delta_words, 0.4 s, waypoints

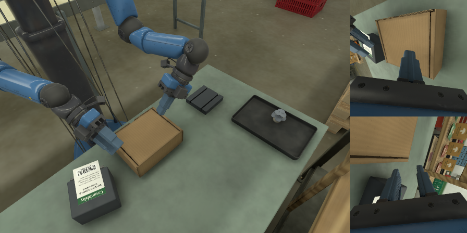R -191 534 328, 72 54 -43, 59 -81 -4, 33. L -57 525 466, -51 78 -36, 73 61 31, 0. Base. Camera 1476, -1 77 64, 100 2 0

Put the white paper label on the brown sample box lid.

R left 54 down 1 away 10 tipaway 4 cw 24 tipright 7 L right 34 up 12 away 8 tipnear 1 ccw 17 tipleft 11 open 1 B500500500
